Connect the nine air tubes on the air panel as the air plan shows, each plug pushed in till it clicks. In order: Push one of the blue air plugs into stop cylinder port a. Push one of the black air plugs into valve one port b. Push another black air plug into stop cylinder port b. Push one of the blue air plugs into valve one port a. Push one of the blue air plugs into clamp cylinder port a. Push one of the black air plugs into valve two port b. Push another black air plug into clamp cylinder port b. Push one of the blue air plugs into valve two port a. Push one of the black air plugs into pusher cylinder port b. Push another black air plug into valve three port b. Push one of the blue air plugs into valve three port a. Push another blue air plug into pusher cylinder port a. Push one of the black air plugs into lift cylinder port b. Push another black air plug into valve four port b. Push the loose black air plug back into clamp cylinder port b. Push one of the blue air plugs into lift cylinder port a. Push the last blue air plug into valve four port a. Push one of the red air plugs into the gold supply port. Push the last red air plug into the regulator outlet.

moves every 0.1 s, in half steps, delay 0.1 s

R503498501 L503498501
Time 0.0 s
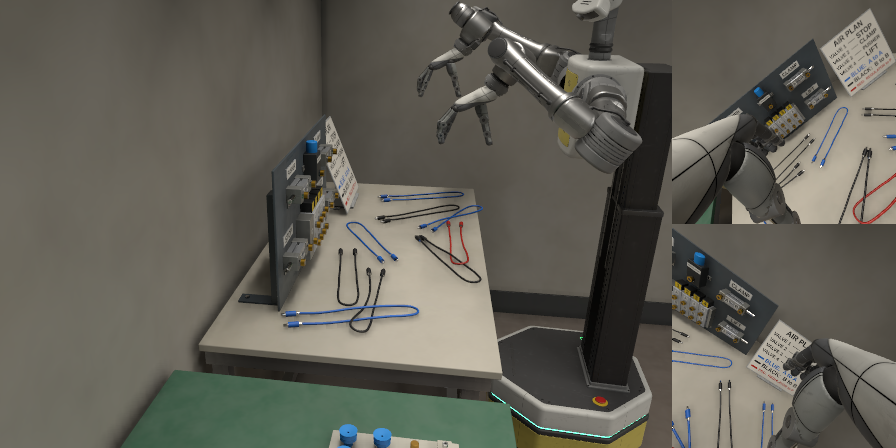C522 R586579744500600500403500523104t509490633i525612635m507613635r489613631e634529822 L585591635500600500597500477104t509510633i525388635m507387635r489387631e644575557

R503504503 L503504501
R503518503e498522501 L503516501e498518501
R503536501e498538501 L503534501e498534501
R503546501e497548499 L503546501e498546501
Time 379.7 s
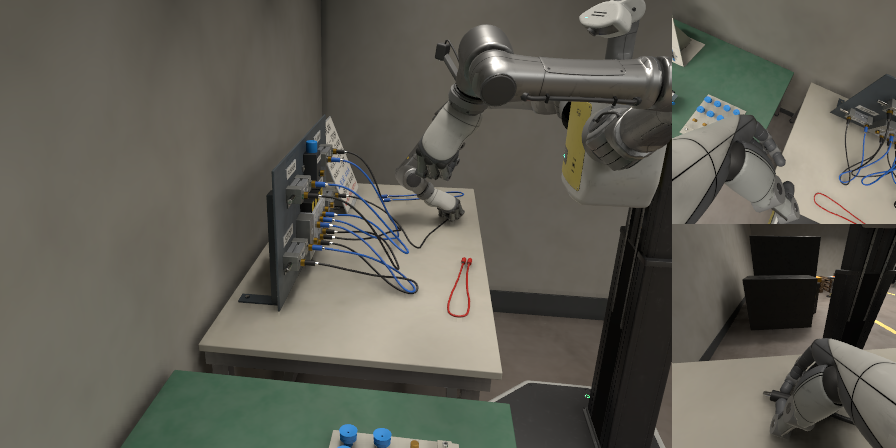C522 R602686737529583547585501447000t518539621i519561622m507548569r489545562e612582750 L546571508525566570568436536012t516469622i518429624m507453580r489457571e638534470

R510456494500490500500t501516494i503484492m500501498r500501498
R510440487501482502500t501511497i502489495m500501498e502450506
R511428483501476504500t501511496r500501499e500440504
R506418472501470504500t501515494i500486492e497434499 Le492512497
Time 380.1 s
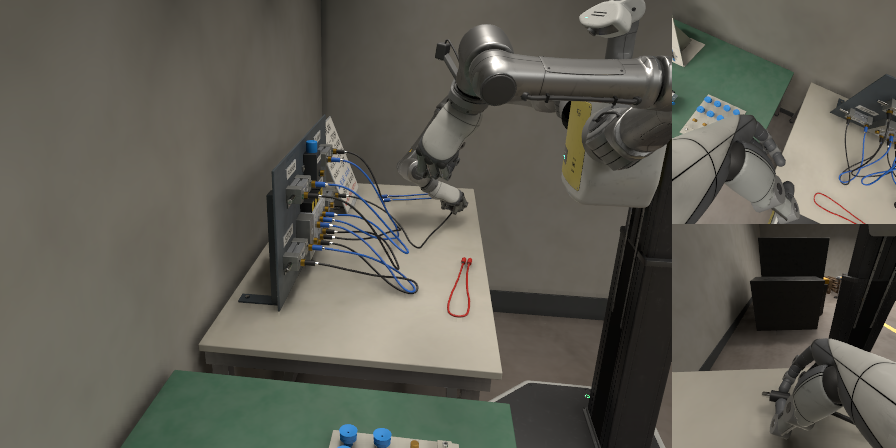C522 R603676735523583550590502456001t518538622i520562623m507549567r489546560e613572751 L546571508525566570568436536012t516469622i518429624m507453580r489457571e638534470

R501412463502466506500t502518492i503483490m500500501e493436492
R489412450501462508500t502521491i504481488r500500501e483436483
R480420443501460508500t503523490i505478487
R468430433500458506500t503526488i505476484
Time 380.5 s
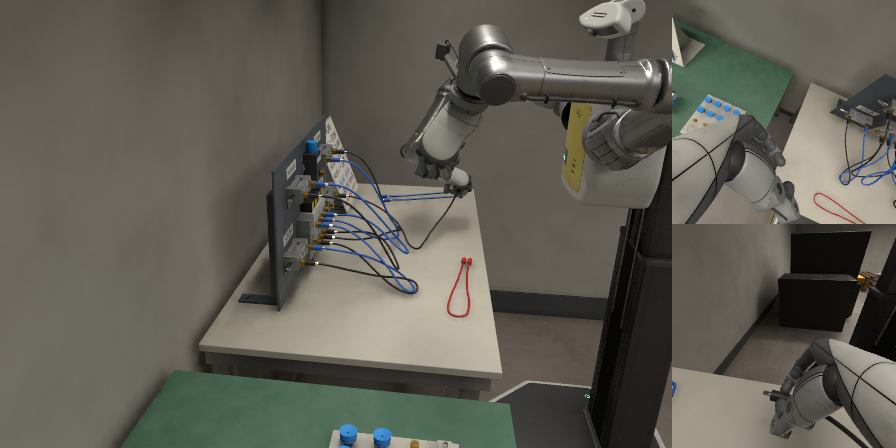C522 R602658726504584554598508480001t518538621i519561623m507549568r489547560e611559749 L546571508525566570568436536012t516469622i518429624m507453580r489457571e637534470

R457444429500458506500t503527487i505475483
R448456426499460509500t503527487
R441468426497460510500t503524489i505477485
R435480426497458508500t502519492i503481489m500500499r500500499
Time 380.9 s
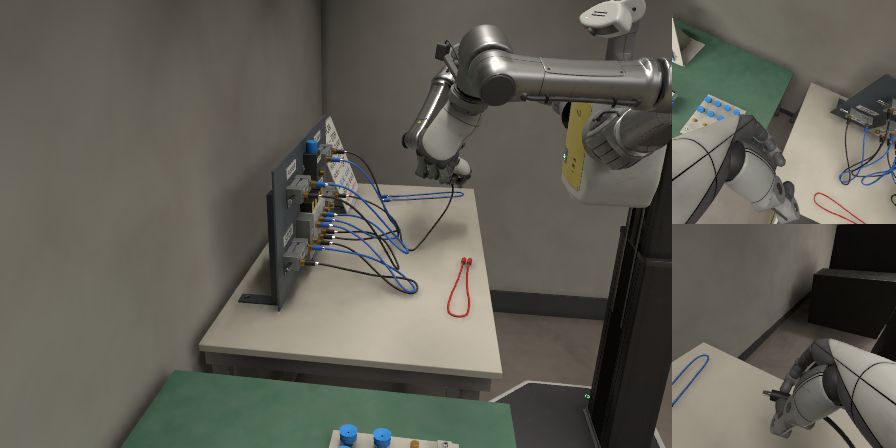C522 R591647711483584552598514510000t518539621i520562623m507549568r489547560e600553738 L546572508525566570568436536012t516469622i518429624m507453580r489457571e637534470

R431490428497458508500t501513495i502487493m500500498r500501498
R427498432495458508500t501511496i502489495m500500499r500501499e450492431
R424504435495458508500t501514495i502486493
R422510438493458509500t502518493i504483491m500500501r500499501
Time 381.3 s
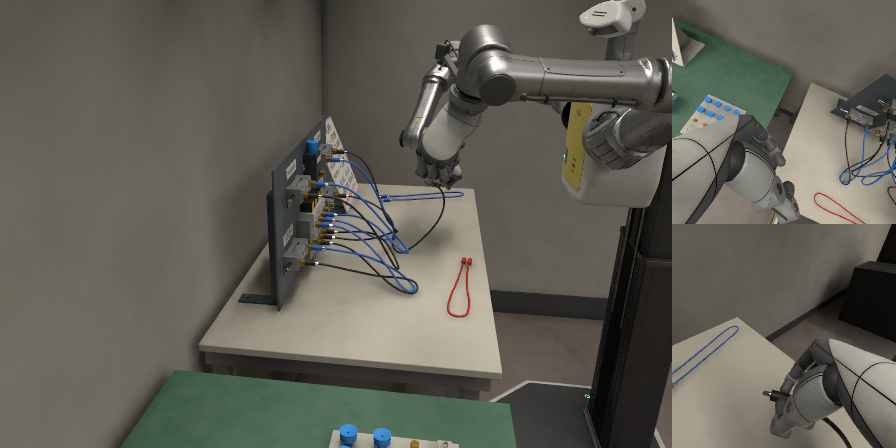C522 R575646695464584541590520539001t518538622i519562623m507549566r489548559e590552724 L546572508525567570568436536012t516469622i518429624m507453580r489457571e637534470

R421514440493458509500t502521491i504481488
R417518446493456509500t503523489i505478486
R414522450492456507500t503526487i506476484
R412524455490456508500t503527487i506475484
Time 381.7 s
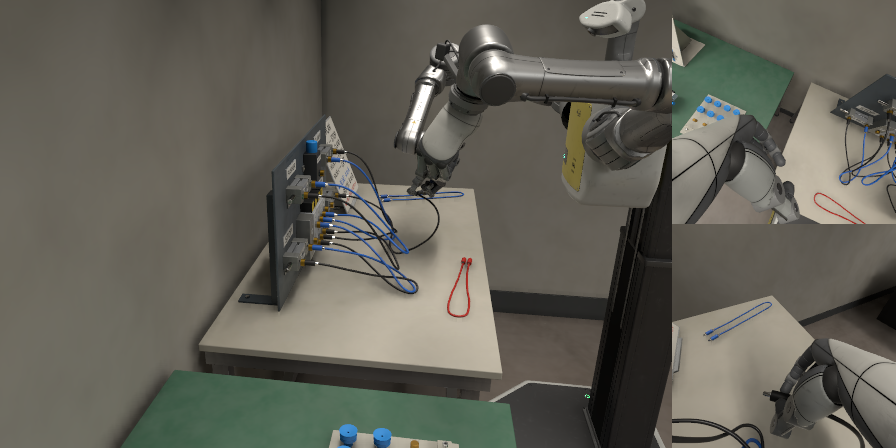C522 R556649682449583524573526563000t518539621i519561623m507549567r489547560e584553714 L546571508525567570568436536012t516469622i518429624m507453580r489457571e637534470

R411528459490458508500t503527487
R410530466490458506500t503527487
R407532471490456506500t503527487
R406534478490456506500t503526487e493522488
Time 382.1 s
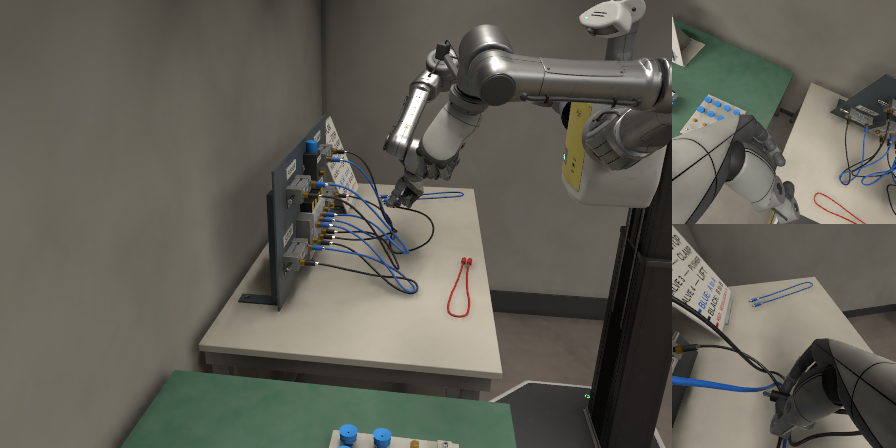C522 R534656672442581499547534582000t518539621i519561623m507549567r489546560e581558709 L546572508525567570568436536012t516469622i518429624m507453580r489457571e638534470

R408534484489460504500t503526487 Le493506498
R413530491491464504500t503526487
R422528498493470503500t503527487i506475483
R435526504493478503500t503527487
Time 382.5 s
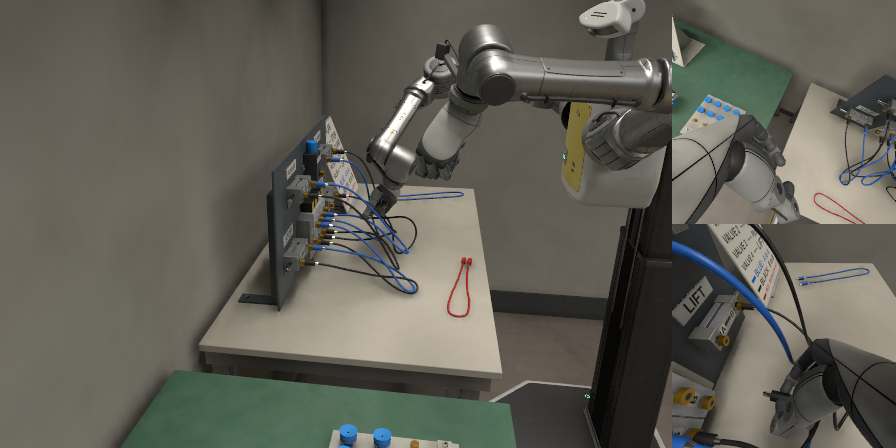C522 R517662668443580481526539588000t518539621i519561623m507549567r489546560e580563707 L546572508525566570568436536012t516469622i518429624m507453580r489457571e638534470

R446520506494484502500t503527487
R460514507497490503500t503527487
R471512507497496503500t503527487
R479508506496498501500t503525489i505476485
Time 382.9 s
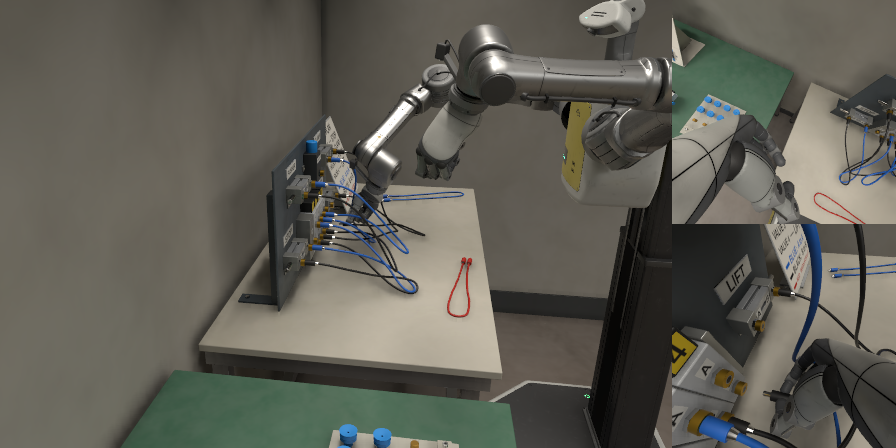C522 R506667668445579473516542589000t518539621i519561623m507549567r489546560e579569706 L546572508525566570568436536012t516469622i518429624m507453580r489457571e638534470

R487504505498498501500t502520492i504481489m500500499r500501499
Rt501515495i503486493
Rt501512496i502488494
Rt501513496
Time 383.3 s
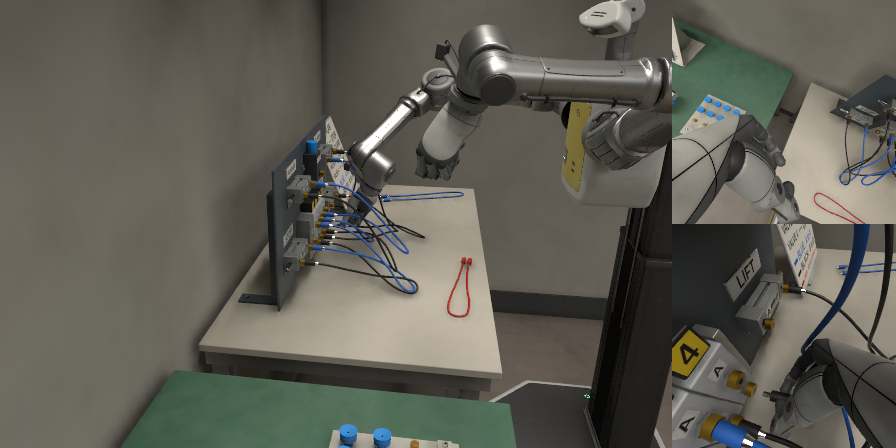C522 R504668668445579472516542589001t518538622i520562623m507549566r489547559e579570706 L546571508525566570568436536012t516469622i518429624m507453580r489457571e638534470

Rt501513495m500500501r500499501
Rt501513495i502487494
Rt501514495
Rt501514495
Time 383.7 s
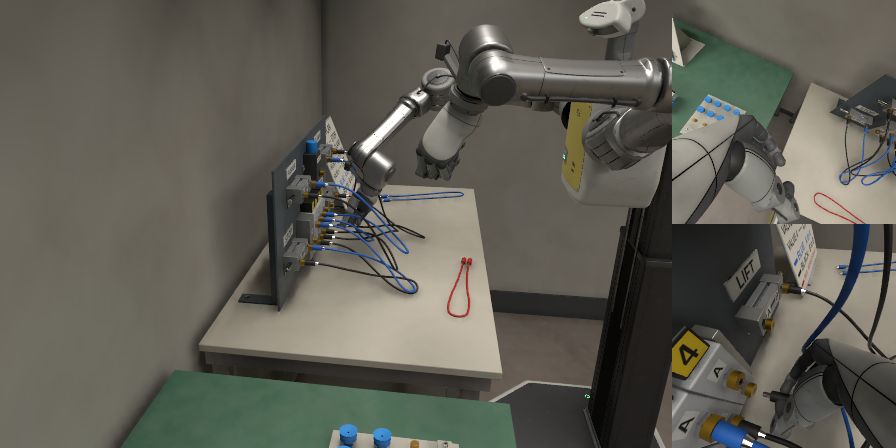C522 R504668668445579472516542589001t518538622i519562624m507549567r489547560e579570706 L546572508525566570568436536012t516469622i518429624m507453580r489457571e638534470

Rt501514495
Rt502514495i503486493
Rt502514495
Rt501514495
Rt501514495
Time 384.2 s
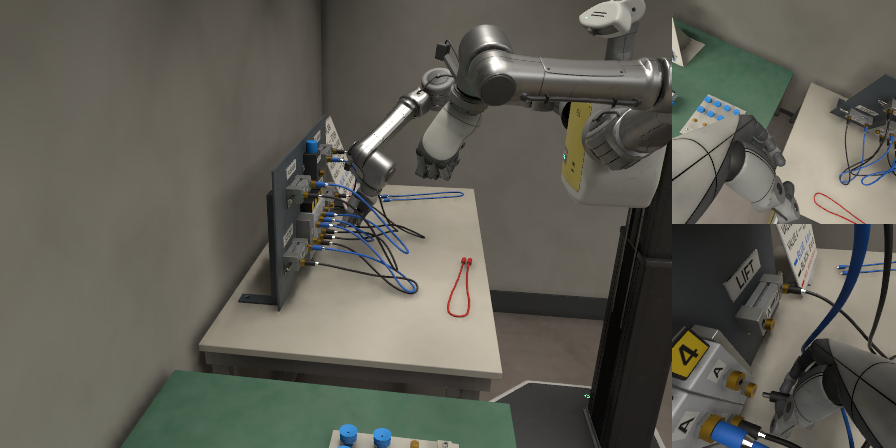C522 R504668668445579472516542589001t518538622i520562624m507549567r489546560e579570706 L546572508525566570568436536012t516469622i518429624m507453580r489457571e638534470

Rt501514495
R501498502t501514495
R497500503t501514495
R494500502t501514495
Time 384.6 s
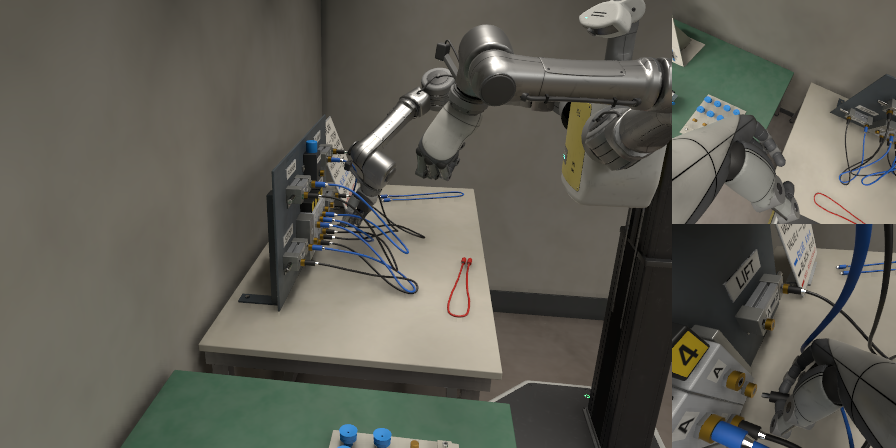C522 R504668668445579472516542589001t518538623i521562624m507549567r489546560e579570706 L546571508525566570568436536012t516469622i518429624m507453580r489457571e638534470

R491500504t501514495
R489500504t501514494
R489500504t501514494
R490498502t501514495
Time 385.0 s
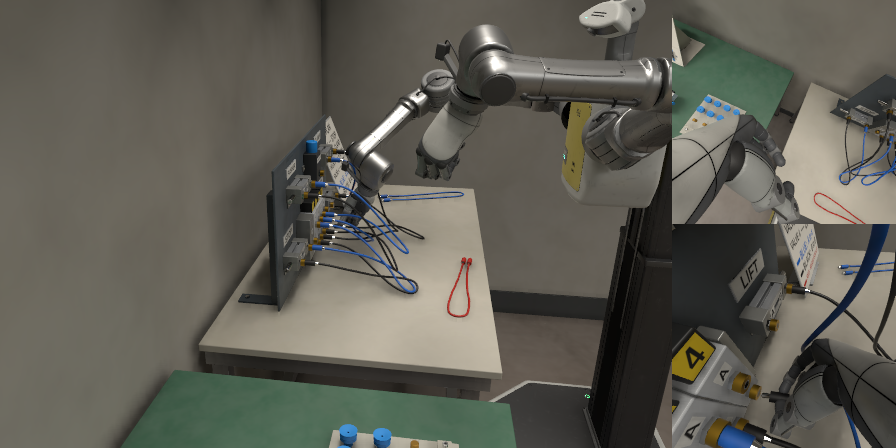C522 R501668669445579472516542589001t518538622i521562624m507549567r489546560e579571705 L546572508525566570568436536012t516469622i518429624m507453580r489457571e638534470

R494498500t501514495
R496498501t501514495
R496498501t502517493i502483491
Rt502520492i502481489
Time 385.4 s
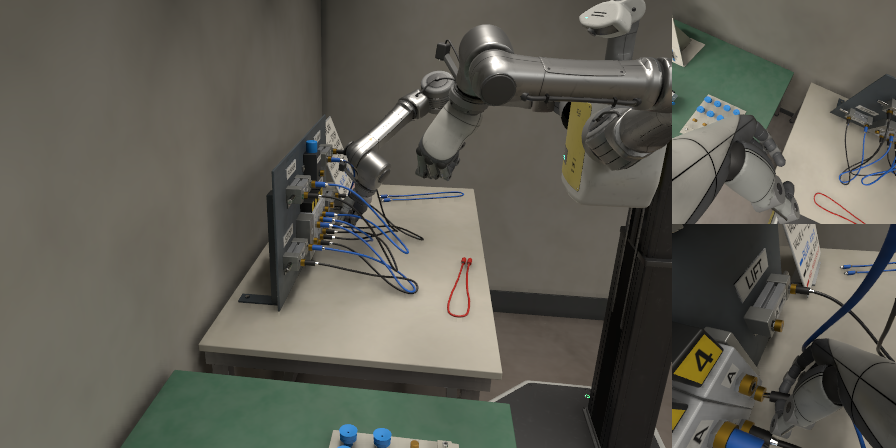C522 R500668669445579472516542589001t518538622i520562624m507549567r489546560e579572705 L546571508525566570568436536012t516469622i518429624m507453580r489457571e638534470

Rt503523490i504478487
Rt503525488i505476485
Rt503528486i505474482
Rt504529485i506473481
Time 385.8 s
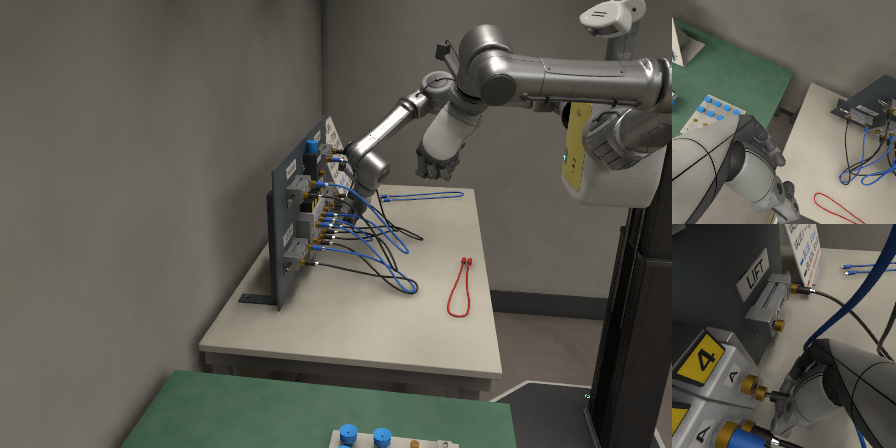C522 R499668669445579472516542589000t518539622i519561623m507549567r489546560e579572705 L546571508525566570568436536012t516469622i518429624m507453580r489457571e638534470

Rt504529485
Rt504529486
Rt504529486i506473482
Rt504529486
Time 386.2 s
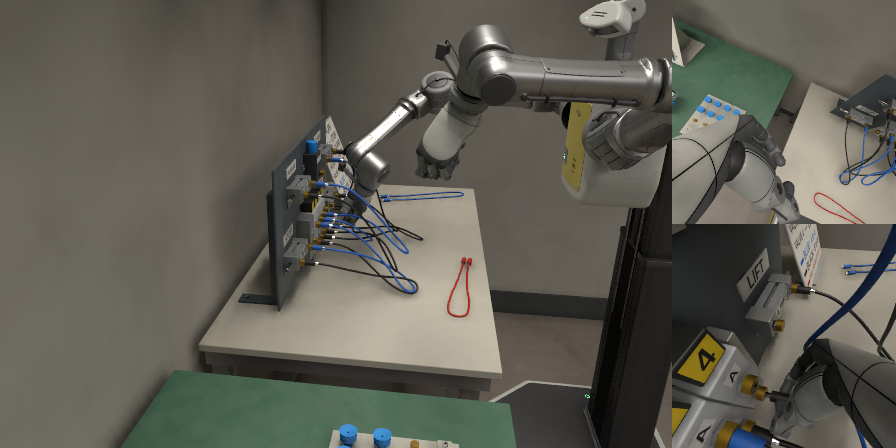C522 R499668669445579472516542589000t518539622i519561623m507549567r489546560e579572705 L546571508525566570568436536012t516469622i518429624m507453580r489457571e638534470

Rt504529485
Rt503529485
R500498500t503529485
R499498498t503529485
R496498500t503529486
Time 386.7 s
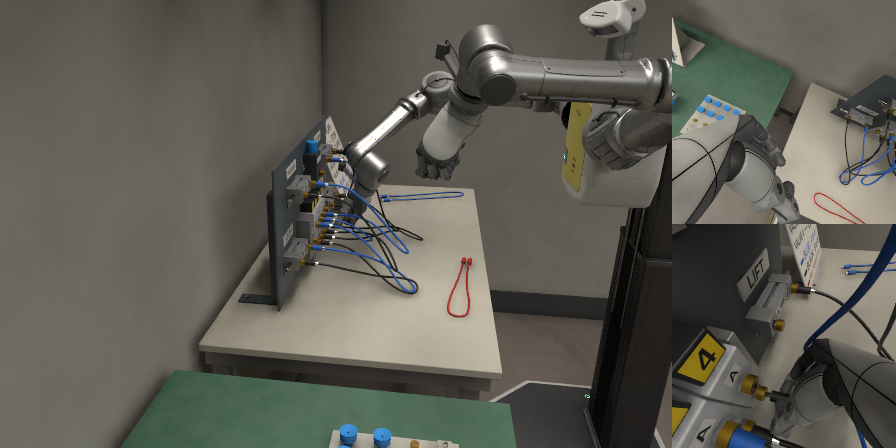C522 R499668669445579472516542589000t518539622i519561623m507549567r489546560e579572704 L546571508525566570568436536012t516469622i518429624m507453580r489457571e638534470

R490496502t503529486
R486496503t503529486
R484496504t503529486
R484496504t503529486
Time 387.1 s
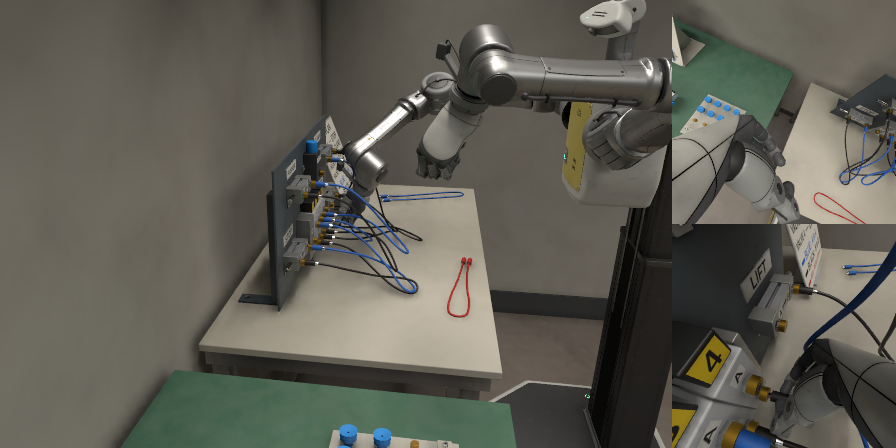C522 R498668669445579472516542589000t518539622i519561623m507549567r489546560e578573704 L547571508525566570568436536012t516469622i518429624m507453580r489457571e637534470

R482498505t503529486
R482498505t503529486
Rt503529486
Rt503529485
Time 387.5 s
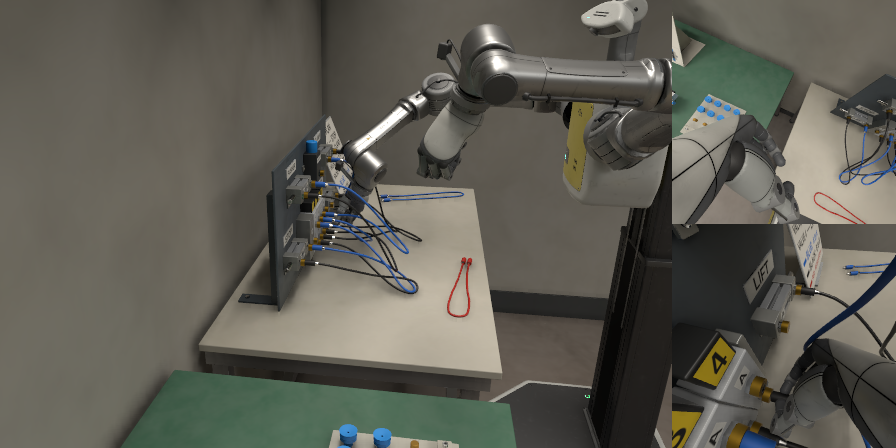C522 R497668669445579472516542589000t518539622i519561623m507549567r489546560e578573703 L547571508525566570568436536012t516469622i518429624m507453580r489457571e637534470

Rt503529485
Rt503528486
R497496503t502522490i504480488m500499503r500499502
R503498501t500506497i501495496m500498508r500497506
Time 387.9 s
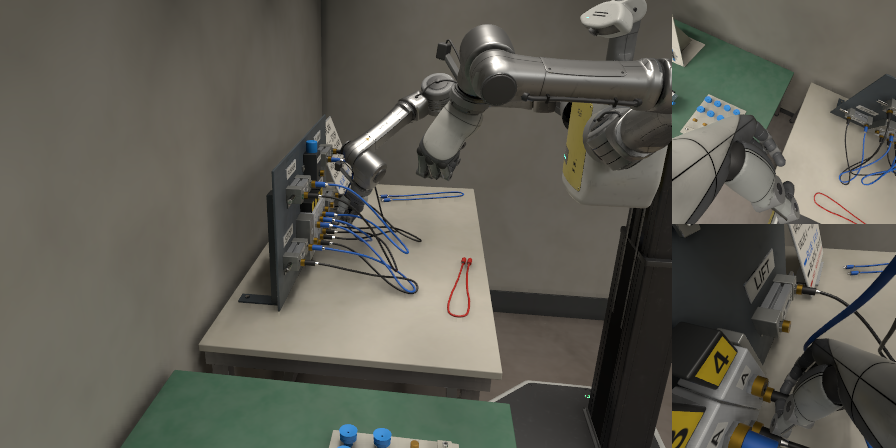C522 R497668669445579472516542589000t518539622i519561623m507548569r489546561e578573703 L546571508525566570568436536012t516469622i518429624m507453580r489457571e637534470

R504498500t499494500i499508500m500499507r500498507
Rt499492500i499510501m500498507r500499506
R506494504t499491500i499510501m500500502r500500506
R514490508t499495500i499507501m500500502
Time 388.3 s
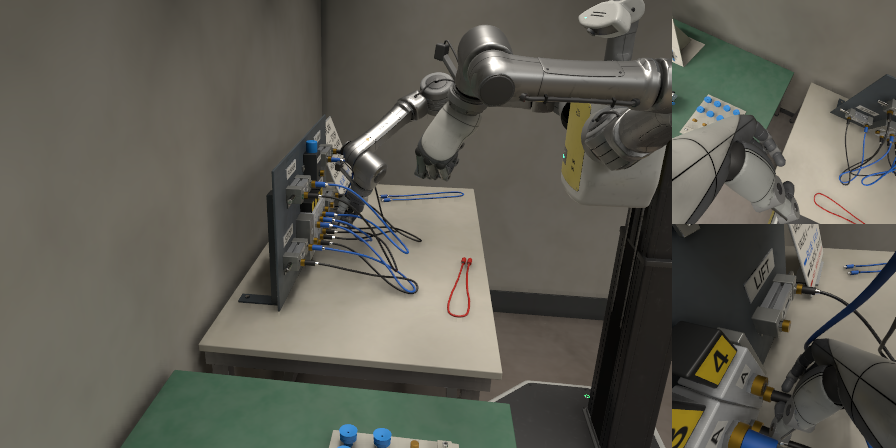C522 R498667669445579472516542589012t516531622i518571624m507547576r489544569e578572704 L546572508525566570568436536012t516469622i518429624m507453580r489457571e638534470

R522482513i499504500m500501504
R529474521t500501500i499501500
R540466532502498499500i500498500
R549462543504496500500i500497500
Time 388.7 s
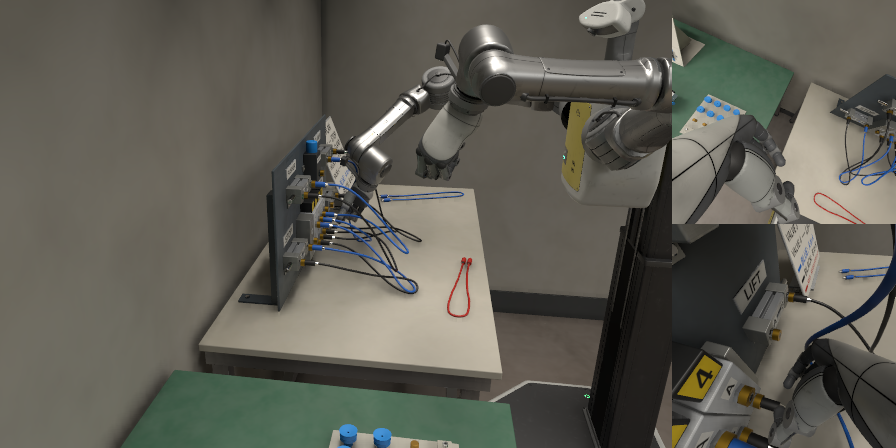C522 R503663673445579472515542589014t516530622i517573624m507547580r489544571e581567710 L546572508525566570568436536012t516469622i518429624m507453580r489457571e638534470

R557458559508494499500
R562458572510492498500
R564464582510490498500i500499500
R562468590511490500500
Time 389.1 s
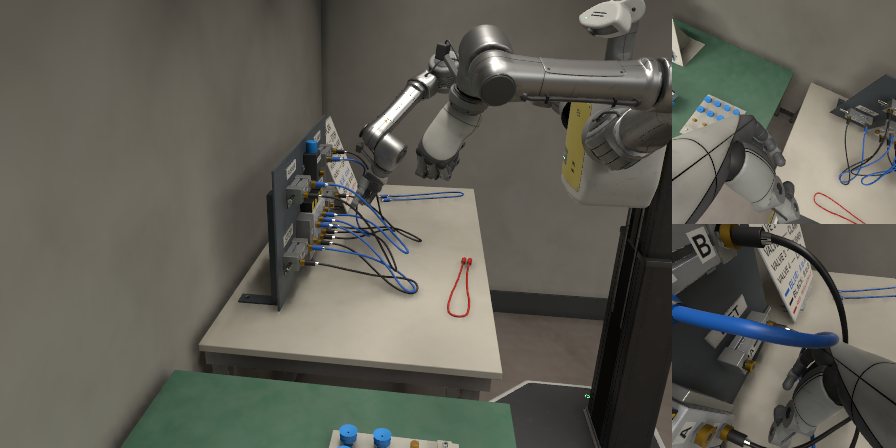C522 R515655687446580474510537593012t516531622i518571624m507547580r489544571e589556724 L546571508525566570568436536012t516469622i518429624m507453580r489457571e638534470

R559474597513490499500
R558480600513490499500e555466560
R557486602511492500500e558468557
R556488605511492500500i500501500
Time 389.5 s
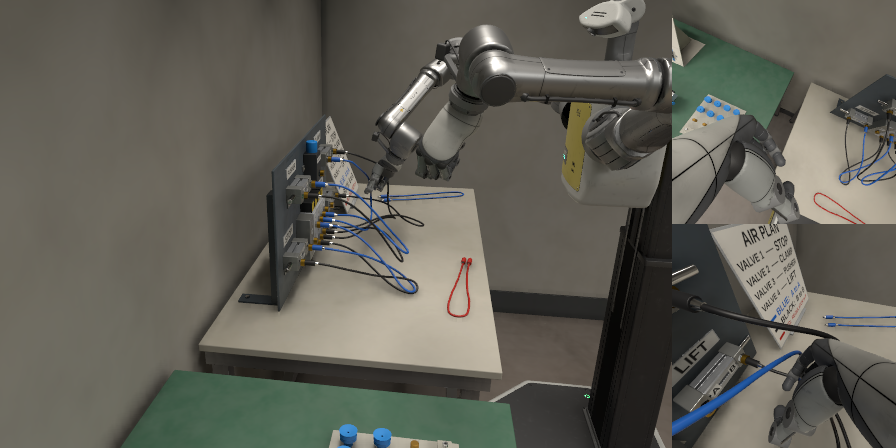C522 R526651706448582477502528596011t516531622i518569624m507547580r489544571e601548737 L546572508525566570567436536012t516469622i518429624m507453580r489457571e638534470

R554496608509492501500
R557500613508492503500m499500500
R561506618507494506500r500499501
R570510632504498511500e587500563
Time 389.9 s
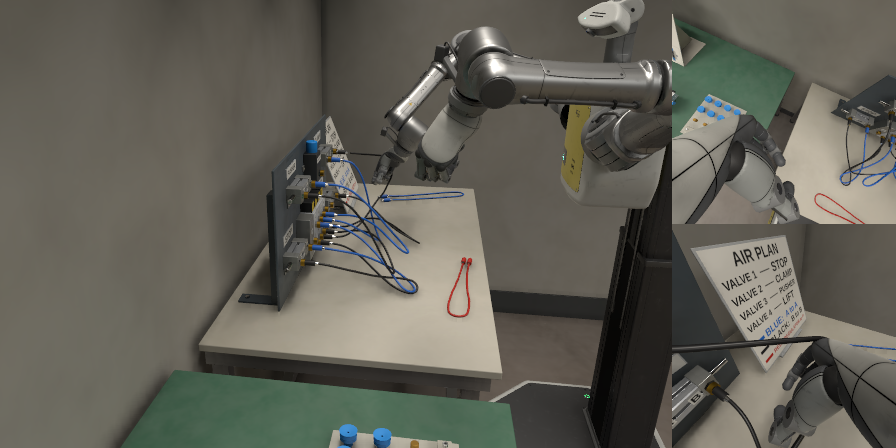C522 R533650724454587482494517598012t516531622i518571624m506547580r489543570e611545746 L545573506525566571567435536012t516469622i518429624m507453580r489457571e638534470

R573510639499496515500m500499500e594504565
R554508618501492513500e576504546
R540518603505492509500e558512533
R532522593510492505500
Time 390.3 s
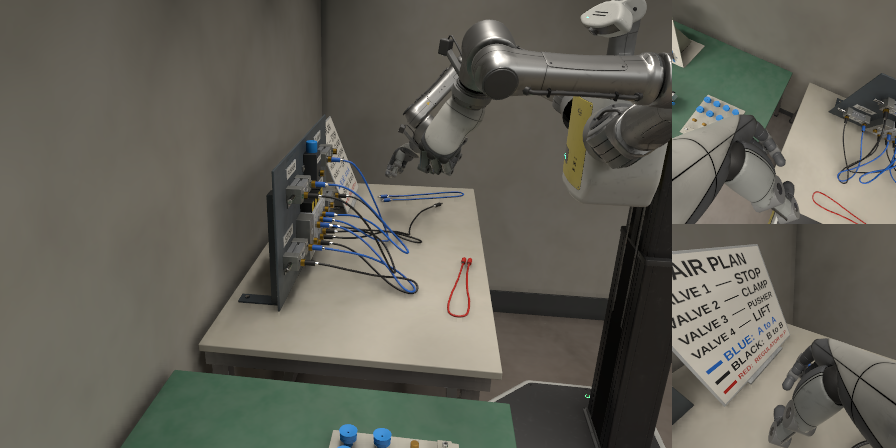C522 R547653752448584483489513598011t516531622i518571624m506546580r489543572e630546757 L547571510525567570568436537012t516469622i518429624m507453580r489457571e637534470

R533528592510490505500m500501500r500501500e557530532
R539534596510490505500e552538529
R540544594510492505500
R535554585510494505500
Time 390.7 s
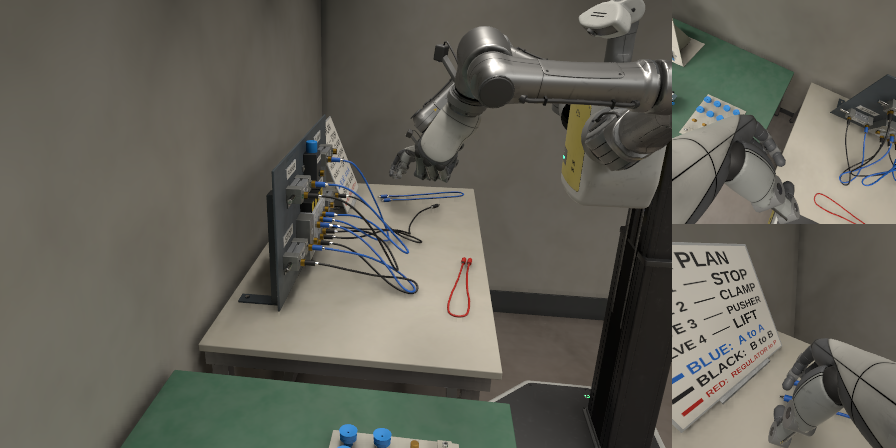C522 R553660771448584485481506598012t516531622i518571624m506547580r489544572e640552763 L546571508525566570568436536012t516469622i518429624m507453580r489457571e637534470

R524558563508494503500
R515554544506496504500
R507540525505498502500
R505528513e501532504
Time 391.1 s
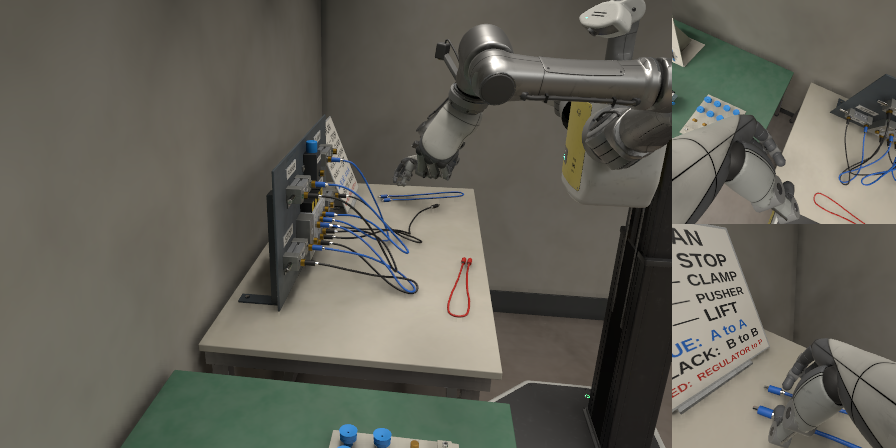C522 R557672782447583486477501597012t516531622i518571624m506547580r489544572e640560764 L546572509525566570568436536012t516469622i518429624m507453580r489457571e637534470

R502512506e503520503
R503504501501500502500e498512501
hold
hold
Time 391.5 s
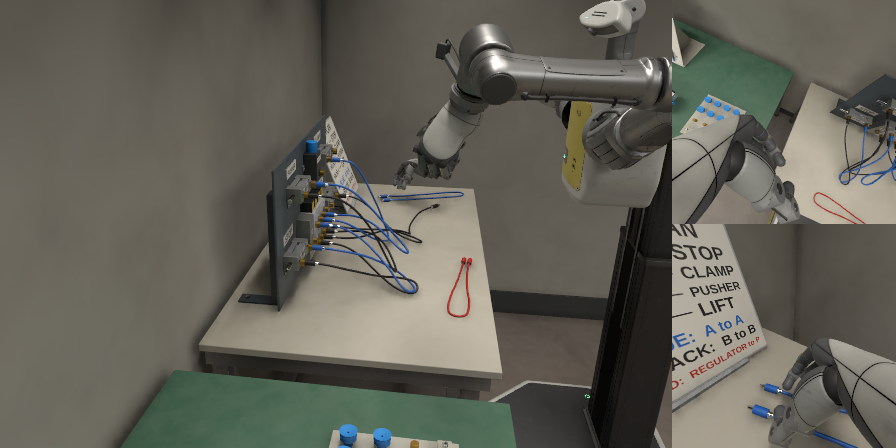C522 R557673782446583487477500597012t516531622i518571624m506547580r489544572e641563765 L546571509525567570568436536012t516469622i518429624m507453580r489457571e637535470

hold
R502498499
R504496500
R509492501
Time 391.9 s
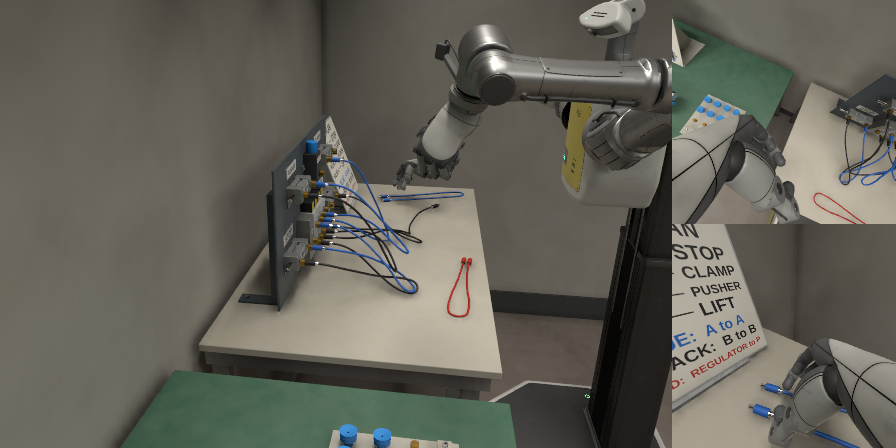C522 R557673782446583487477500597012t516531622i518571624m506547580r489544572e641562765 L546571509525567570568436536012t516469622i518429624m507453580r489457571e637535470

R516486498500502500500
R525478497500508500500
R530472495500516500500
R536470493500528500500
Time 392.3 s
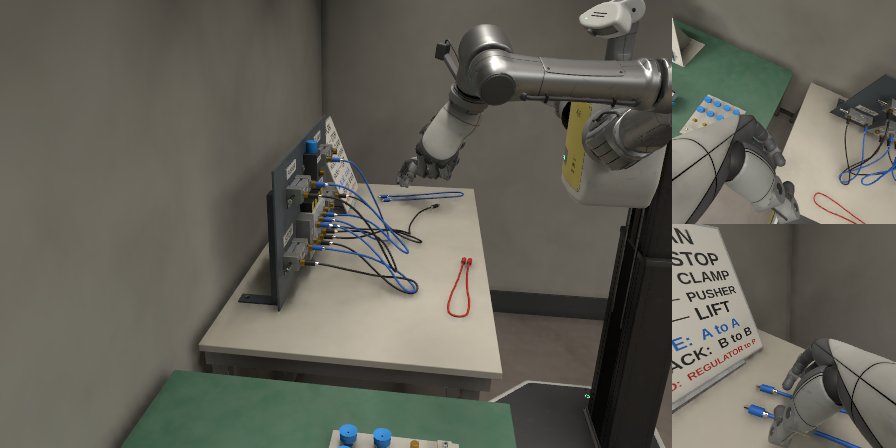C522 R562669782445583491483500599012t516531622i518571624m506547580r489544572e646559766 L546571509525567570568436536012t516469622i518429624m507453580r489457571e637535470

R534474489500540500500
R531476486500550500500
R526480484500556500500e467500491
R523484481499560498500e454502488
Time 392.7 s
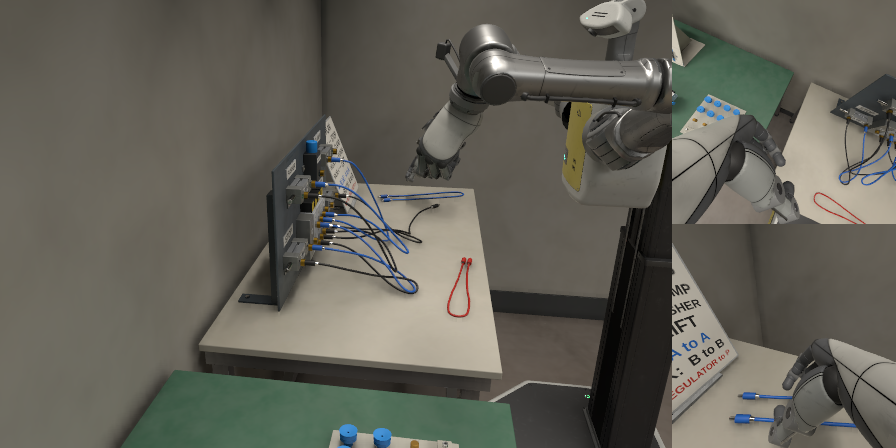C522 R568664780445583509517500599012t516531622i518571624m506547580r489544572e645558765 L546571509525567570568436536012t516469622i518429624m507453580r489457571e637534470

R521488481499560498500e447508484
R520488479500560500500
R519490478500562500500
R518492476499562498500
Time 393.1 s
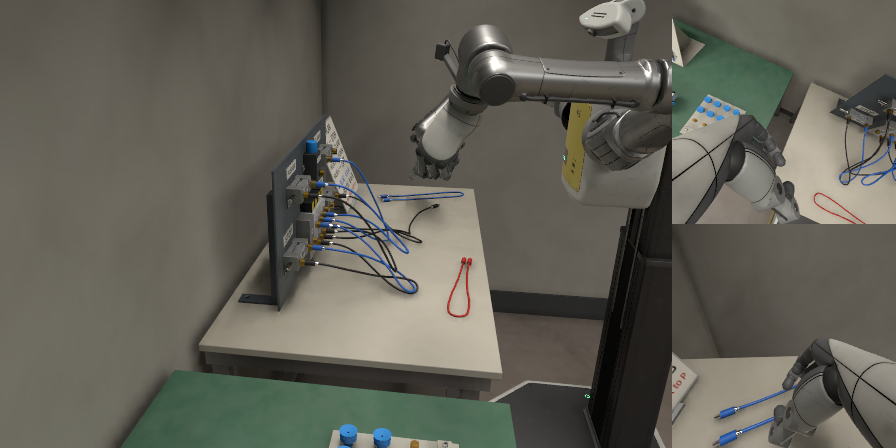C522 R573661777454583531557501582012t516531622i518571624m506547580r489544572e635560762 L546571508525567570568436536012t516469622i518429624m507453580r489457571e637535470

R517494476499562498500
R516494475499562498500
R514496475500560500500
R514500475502560499500
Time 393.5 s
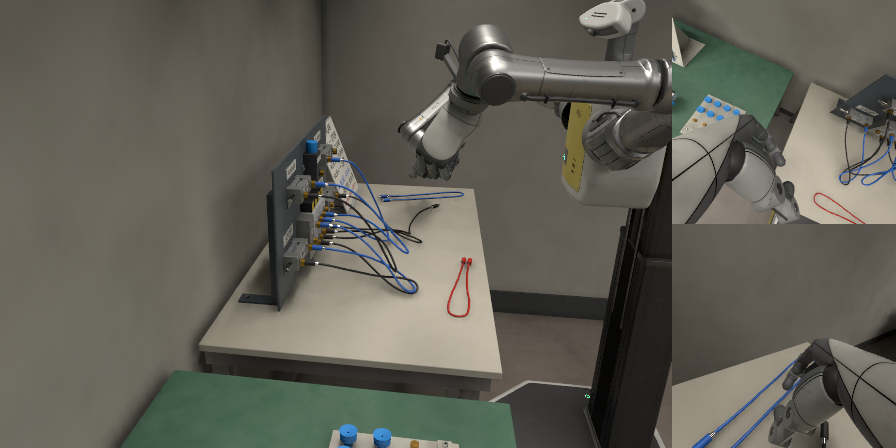C522 R577660772472583548586501550012t516531622i518571624m506547580r489544572e626564759 L546571508525567570568436536012t516469622i518429624m507453580r489457571e637535470

R511502474500562500500
R511504474499562498500
R510506475500560500500
R510508477500560500500
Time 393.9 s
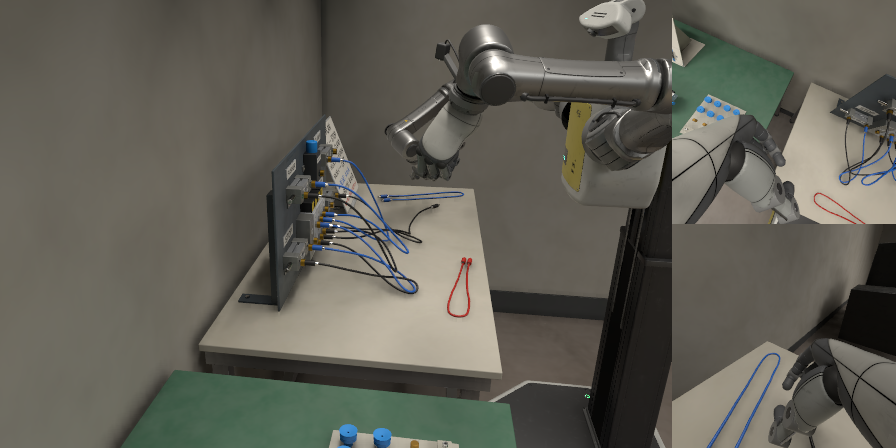C522 R580661767495583556600500508012t516531622i518571624m506547580r489544572e619571755 L546571508525567570568436536012t516469622i518429624m507453580r489457571e637535470

R508510477500560500500
R507512478498560501500
R507516480498560501500
R506518483500560500500
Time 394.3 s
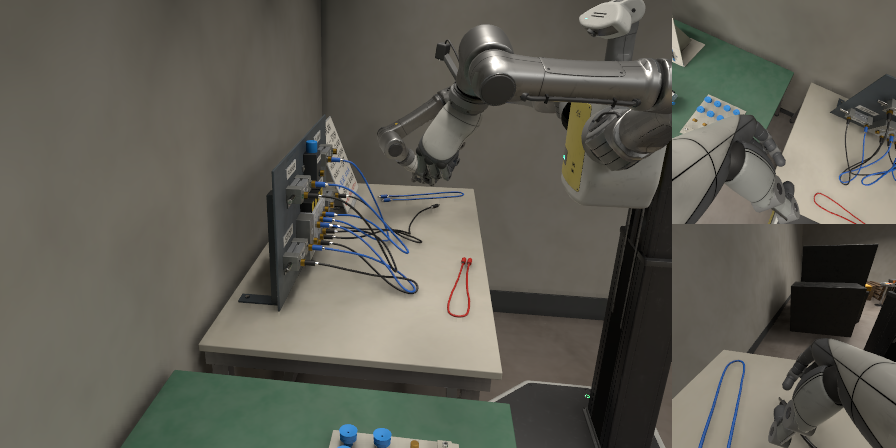C522 R582663762519583552594500465012t516531622i518571624m506547580r489544572e616579753 L546571508525567570568436536012t516469622i518429624m507453580r489457571e637535470

R505522485500560500500
R506524487501558502500
R506528489501552502500
R505530492500542500500
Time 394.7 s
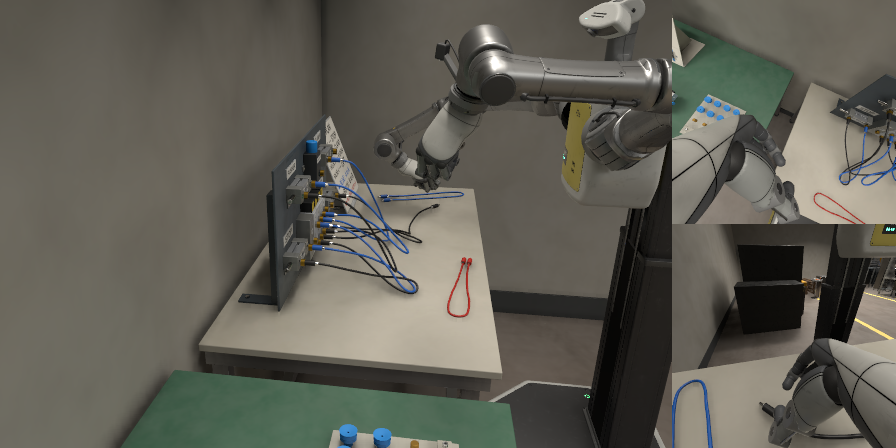C522 R583668758539583540571500430012t516531622i518571624m506547580r489544572e615587751 L546571508525566570568436536012t516469622i518429624m507453580r489457571e637535470

R504528494498530501500
R503522497499518503500
R504514499501508502500
hold
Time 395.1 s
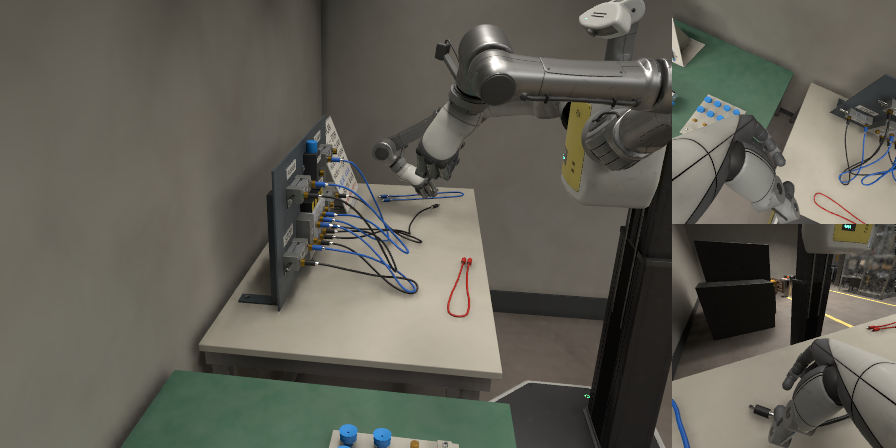C522 R584673757545583533559500419012t516531622i518571624m506547580r489544572e615593750 L546571508525567570568436536012t516469622i518429624m507453580r489457571e637535470

hold
hold
R509510507
R520522514500502500500
R529534519
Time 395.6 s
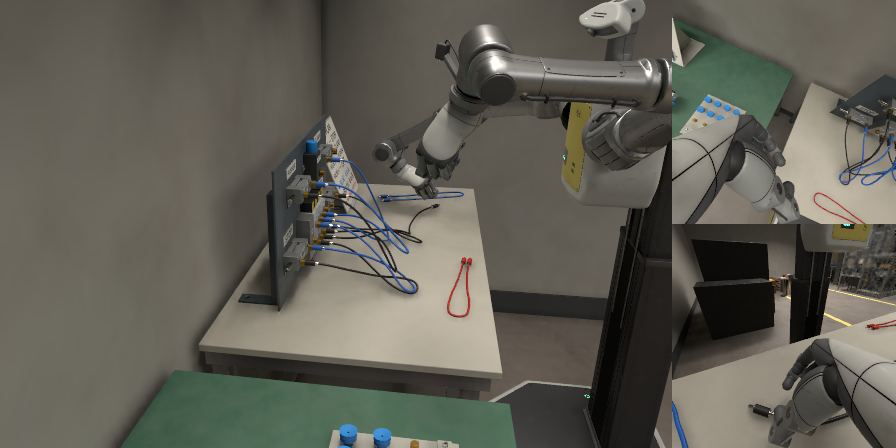C522 R585675758545583533559500419012t516531622i518571624m506547580r489544572e616594750 L546571508525566570568436536012t516469622i518429624m507453580r489457571e637535470

R531538520
R525536516
R518530512
R509524507
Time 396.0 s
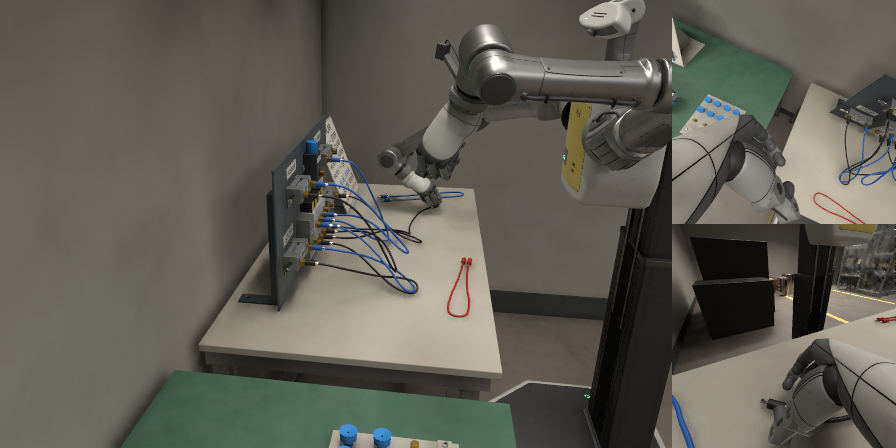C522 R590683761545583533558500419012t516531622i518571624m506547580r489544572e618598750 L546571509525567570568436536012t516469622i518429624m507453580r489457571e637535470

R507520502
R504518500
R503512503
R503508501
